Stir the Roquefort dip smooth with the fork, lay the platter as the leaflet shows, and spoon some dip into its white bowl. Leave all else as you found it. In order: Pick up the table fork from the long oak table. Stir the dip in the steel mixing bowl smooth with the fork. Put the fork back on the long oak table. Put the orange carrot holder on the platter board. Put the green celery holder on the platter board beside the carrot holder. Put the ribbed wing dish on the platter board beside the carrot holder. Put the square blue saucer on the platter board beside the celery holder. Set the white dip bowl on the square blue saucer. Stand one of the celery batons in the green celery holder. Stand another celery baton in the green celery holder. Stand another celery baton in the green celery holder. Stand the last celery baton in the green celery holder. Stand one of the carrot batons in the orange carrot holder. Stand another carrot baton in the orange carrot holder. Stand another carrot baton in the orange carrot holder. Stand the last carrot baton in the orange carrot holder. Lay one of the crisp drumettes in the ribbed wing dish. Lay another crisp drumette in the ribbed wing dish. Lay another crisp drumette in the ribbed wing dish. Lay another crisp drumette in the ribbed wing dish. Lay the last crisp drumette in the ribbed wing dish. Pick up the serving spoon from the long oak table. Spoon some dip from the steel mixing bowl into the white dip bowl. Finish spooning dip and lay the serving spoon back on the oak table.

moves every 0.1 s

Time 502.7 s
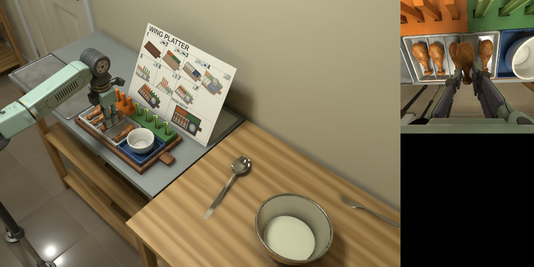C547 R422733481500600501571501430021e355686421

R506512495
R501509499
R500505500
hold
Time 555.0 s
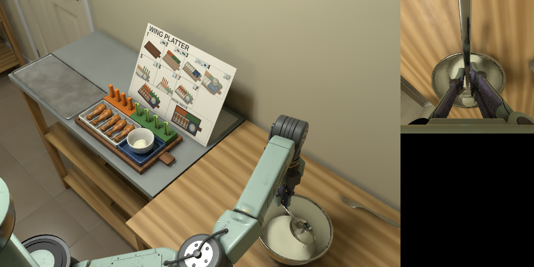C547 R557721393505599488590501543010e504680328

R500498500499499499500
hold
R500499500499500499500
R500500499498500500500
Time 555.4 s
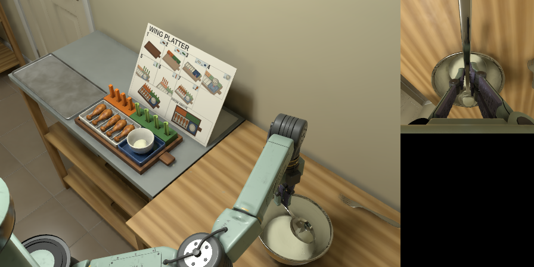C547 R557721393506599487590500543010e504679328

R499501501498500499500
R495501506
R489500512499499500500
R480499522
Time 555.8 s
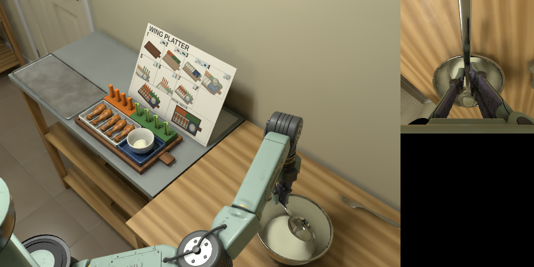C547 R555721396507599485590500544010e503679330

R471499531500498500500
R466499536500497500500
R464499539500497500500
R464499539500498500500
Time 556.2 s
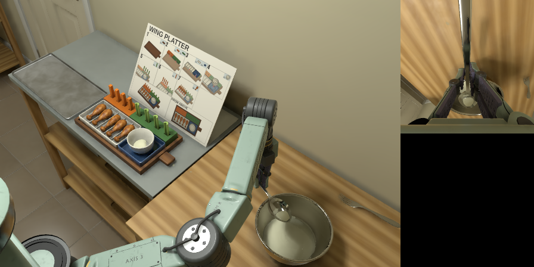C547 R541721410507599485588500547010e503678337

R463499540500498500500
R463498539500497500500
R464499537
R462499537500497500500
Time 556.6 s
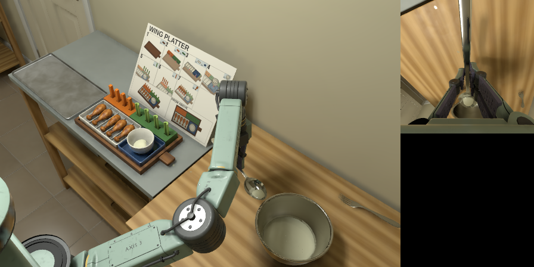C547 R525720427508599485587500550010e500677349

R461499536500497500500
R460499536500497500500
R460499535500498501500
R459499533501498501500
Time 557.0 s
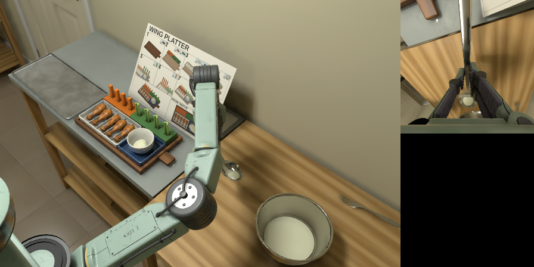C547 R508720442508599485585501553010e496677363

R458499531501497500500
R458498530
R456498530500498500500
R455499529500497500500
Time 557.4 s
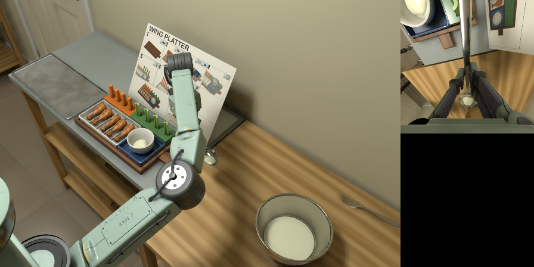C547 R489720455509599486583501556010e489676375

R454499528500497500500
R454499526500497500500
R452499525
R453500524500498500500
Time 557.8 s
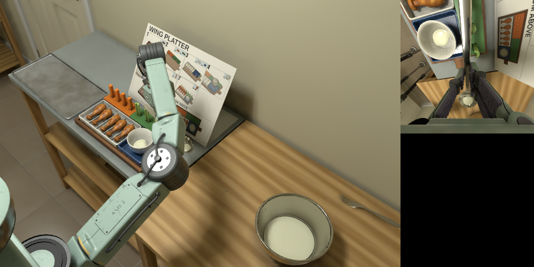C547 R469719466509599486580501559010e479676387

R453499523501497500500
R453499523501497500500
R451499524500498500500
R452499524500498500500
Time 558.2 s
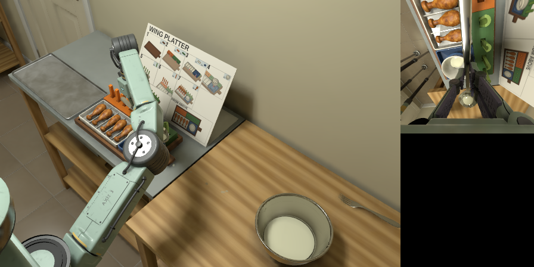C547 R449719476509599486578501562010e466677399

R453499522500497500500
R459501519
R467504516501498499500
R479509511
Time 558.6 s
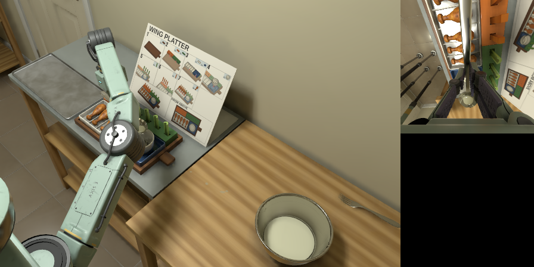C547 R431720484510599487576501565010e450679408

R490512505
R498510501
R500505500
hold
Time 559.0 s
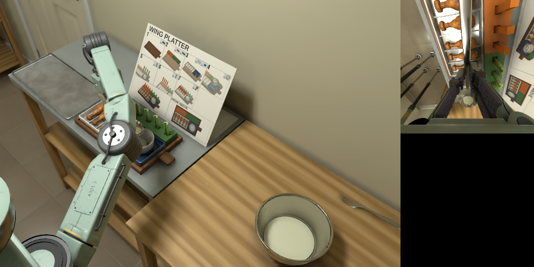C547 R428724486511599487576500565010e449681409

hold
hold
hold
hold
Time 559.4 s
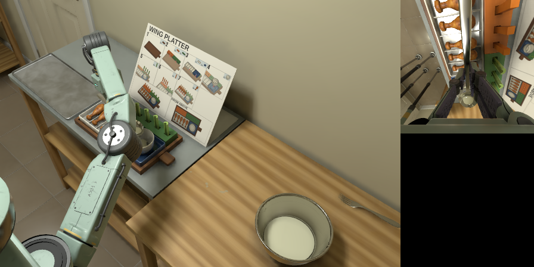C547 R428724486510599487576500565010e449681409

hold
hold
hold
hold
